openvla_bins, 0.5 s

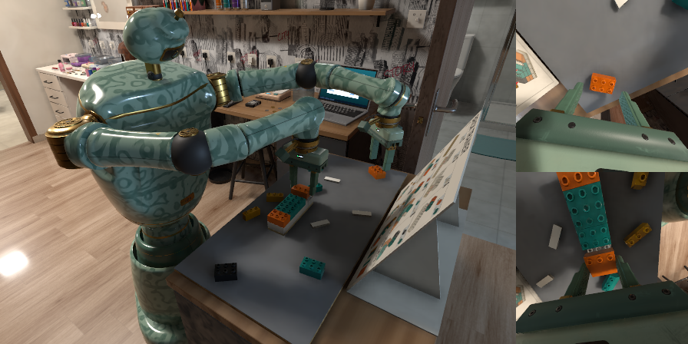R 124 41 854, 4 86 52, -82 -27 51, 47. L 377 -35 967, 5 86 52, -20 -50 84, 66. Base. Camera 544, -5 -86 -51

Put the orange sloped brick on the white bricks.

127 133 128 127 129 128 85 128 128 128 128 128 128 154 128 128 128
